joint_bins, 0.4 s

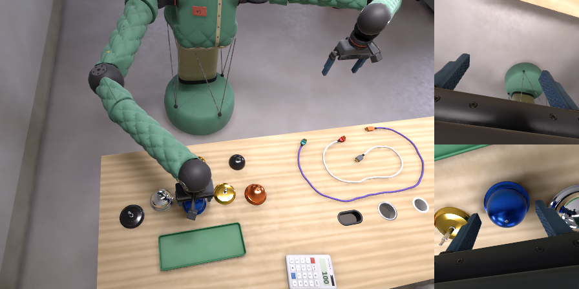R joints 87 25 -77 61 81 -98 34, 1014 -185 39, 0 0 -100, 0 -100 0, 86. L joints 107 66 -84 110 104 -108 47, 672 400 233, 0 0 -100, 0 -100 0, 110. Torso joints 458. Camera 1291 -228 901, -48 16 -86, 18 98 8

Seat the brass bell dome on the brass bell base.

136 142 128 164 139 118 152 200 129 127 129 127 129 127 128 255 125
